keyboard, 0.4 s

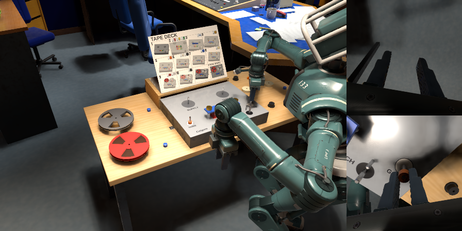R 381 724 1143, 0 100 0, 18 0 98, 16. L 150 660 644, 0 100 0, 24 0 -97, 41. Base. Camera 838, -1 59 81, 100 2 0

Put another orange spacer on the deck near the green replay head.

R> f24 x16
